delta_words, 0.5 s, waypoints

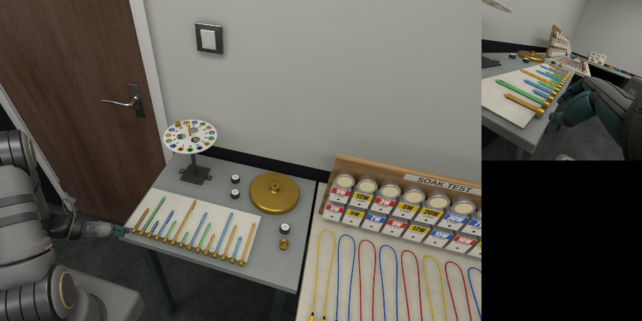R -354 792 509, 37 83 41, 92 -26 -30, 12, tips 12 22 104, 13 56 105, 5 36 62. Base. Camera 847, 1 69 72, 100 -1 0

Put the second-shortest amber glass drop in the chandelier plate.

R right 13 down 40 away 25 tipaway 9 ccw 4 tipright 3 close 1t500500500i500500500m500500500 B500500500
